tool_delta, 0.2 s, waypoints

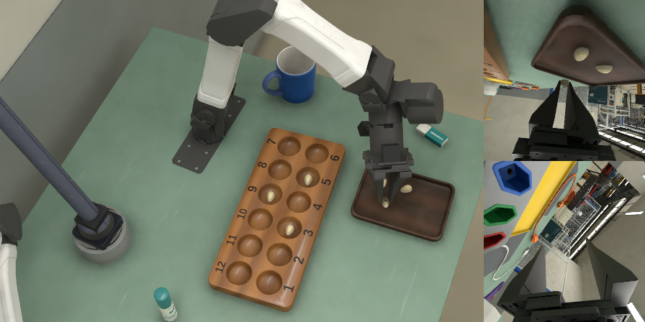R -263 1101 217, 92 25 -29, 38 -63 68, 75. L 167 1182 665, 3 70 -72, 100 0 4, 14. Camera 1222, -7 84 54, 100 8 0

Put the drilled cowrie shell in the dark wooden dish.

L505503505500500500499
